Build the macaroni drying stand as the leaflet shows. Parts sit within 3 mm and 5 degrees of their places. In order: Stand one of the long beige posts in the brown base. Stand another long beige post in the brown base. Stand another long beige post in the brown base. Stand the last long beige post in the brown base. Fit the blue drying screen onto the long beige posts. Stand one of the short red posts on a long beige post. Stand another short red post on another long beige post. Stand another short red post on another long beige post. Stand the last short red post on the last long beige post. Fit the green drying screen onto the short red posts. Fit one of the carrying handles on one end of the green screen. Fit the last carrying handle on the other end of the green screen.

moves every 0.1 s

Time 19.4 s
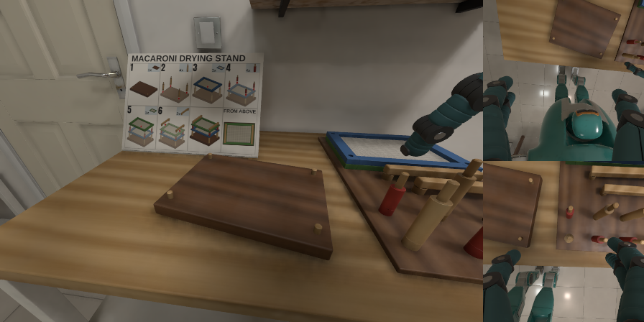C529 R559515285502595531600500494116t500433646i512566647m488566647e627460240 L479453292501600500600499492126t500575645i512426647m488426647e413428282 E507529

R501501501501496500500t500508499i500490499m500490499 L484513509498486498500e479497489
R501501501501496500500t500507500i500489500m500489500 L483515510498485498500e478498488
R501501501501496500500t500506500i500489500m500489500 L483514511498484498500e480497487
R501502501501495500500t500506500i500488500m500488500 L483515511498484498500e481499488
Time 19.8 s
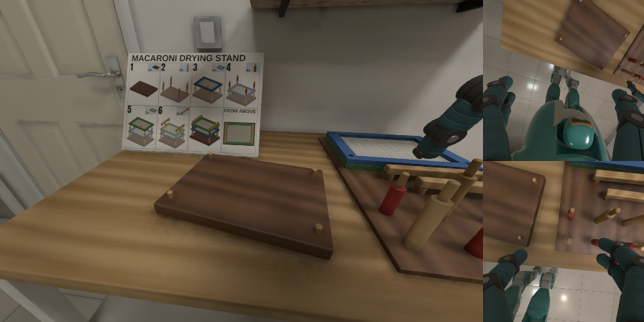C529 R560516286500595532600500501092t500443646i512551647m488551647e628460238 L472459297504600497598496518126t500575645i512426647m488426647e404427277 E507529

R501502502501494501500t500507500i500489500m500489500 L483515510498484499500e483503491
R502502502501494501500t500508500i500489500m500489500 L483515510498484499500e484507493
R502501502502494500500t500508500i500488500m500488500 L483514511499484498500
R501502501501494500500t500509500i500488500m500488500 L483515511498484498500
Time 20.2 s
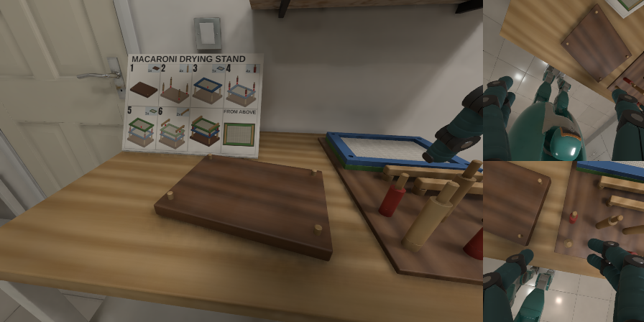C529 R560517287496594534600501509072t500451646i512540647m488540647e629460235 L465465301507600496592495538126t500575645i512426647m488426647e396429273 E507529

R501503501501494500500t500509500i500488500m500488500 L483516511498484499500
R502502502501494500500t500509500i500488500m500488500 L483515511498484499500
R502502501501493500500t500510500i500489500m500489500 L483515510498484498500
R501503501502493500500t500512500i500494500m500494500 L483515510498484498500
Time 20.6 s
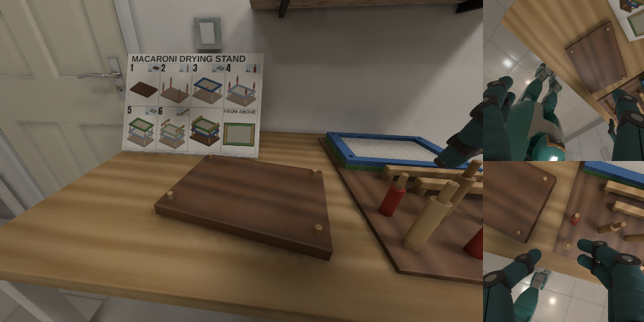C529 R561518287492593535598500520045t500463646i512525647m488525647e630460232 L457473307512599494578494563126t500575645i512426647m488426647e390433270 E507529

R501502502502494501500t500512500i500496500m500496500 L483515510498484498500
R502503502501494501500t500512500 L483515510498484499500
R502503502501494500500t500505498i500494498m500494498 L483515510498484499500
R501503501501494500500t500503500i500499500m500499500 L483515511498484498500
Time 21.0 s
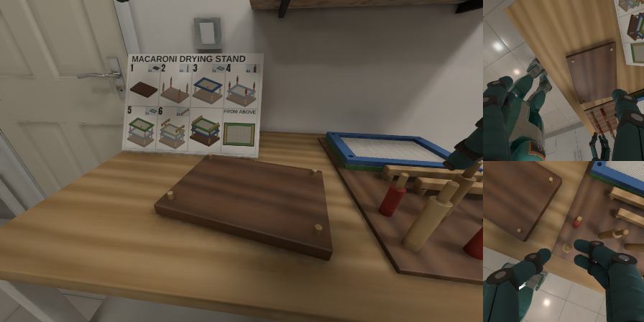C529 R561519288489593536596501529029t500475645i512520646m488520646e632460230 L450480311516599494560495580126t500575645i512426647m488426647e385437268 E507529

R502503501501494500500t500502500 L483515511499484498500
R502503502501494500500 L483514510499484499500
R502503502501494500500t500502500 L483515510498485499500
R501503501501495501500 L483515510498485498500
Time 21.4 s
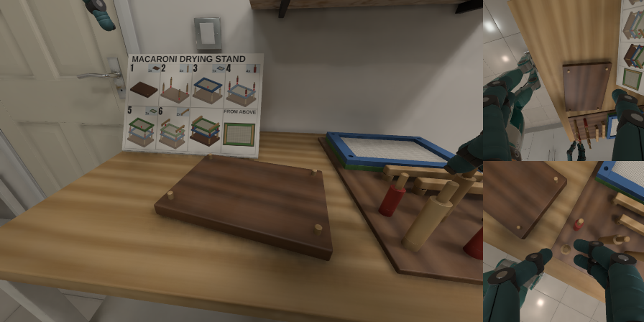C529 R562520289485592536593500538028t500477646i512521647m488521647e632461227 L442486316519598496539496592126t500575645i512426647m488426647e381440265 E507529

R501503501501496501500 L483515510498484498500
R501503501501496500500 L483514510498484498500
R501503501501496500500 L483515510498484499500
R500503501501497500500 L485514510498486499500
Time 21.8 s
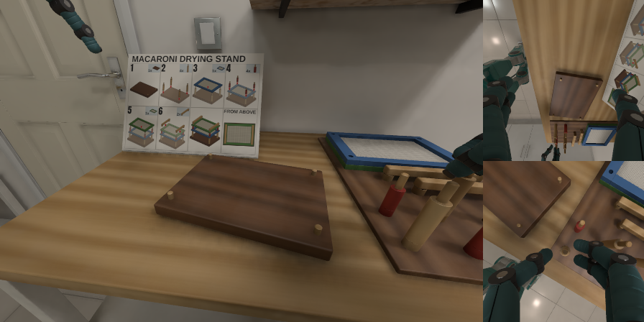C529 R562522289483592536590500543028t500477645i512521647m488521647e633461226 L436492320522597497519498598126t500575645i512426647m488426647e378442262 E507529

R501503500501498500500 L487512508499488499500
R500503500 L490509506499490499500
R500503500500499500500 L493506503499493499500
L497502502
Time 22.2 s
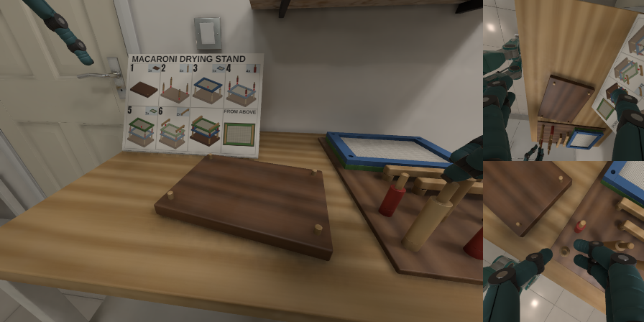C529 R562523289482591536589500545028t500477645i512521647m488521647e633461225 L431496323525597499503500600126t500575645i512426647m488426647e376444261 E507529

hold
hold
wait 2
R499510500
R499521499
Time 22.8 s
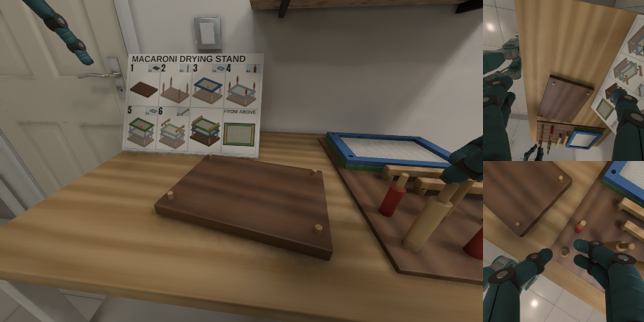C529 R562525289482591536589500545028t500477645i512521647m488521647e633462226 L431496323525597499503500600126t500575645i512426647m488426647e376444261 E507529

R499529499
R500532500
R500528500
R500520499
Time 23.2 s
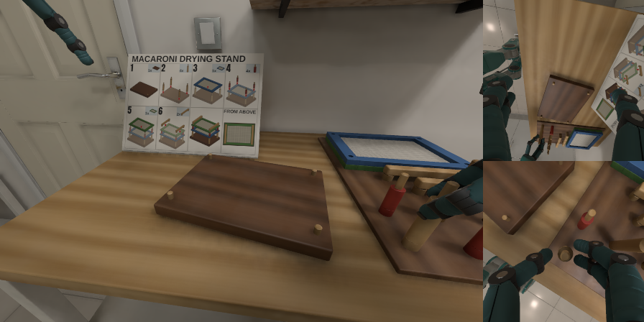C529 R562537289482591536589500545028t500477645i512521647m488521647e633470227 L431496323524597499503500600126t500575645i512426647m488426647e376444261 E507529

R500510499
hold
hold
Rt500504500i500495500m500495500 L500501500
Rt500505500
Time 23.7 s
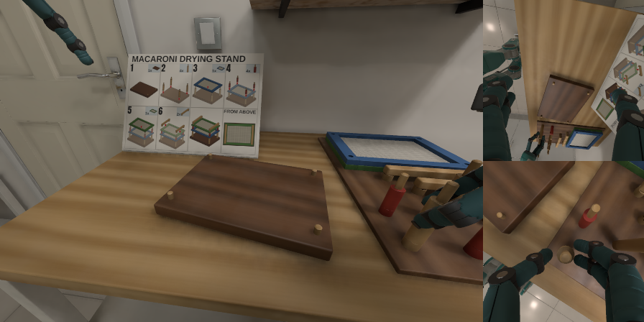C529 R562540289482591536589500545027t500477645i512521647m488521647e633471227 L431496323525597499503500600126t500575645i512426647m488426647e376444261 E507529

Rt500505500i500494500m500494500
Rt500505500i500494500m500494500
Rt500505500i500494500m500494500
Rt500505500i500494500m500494500
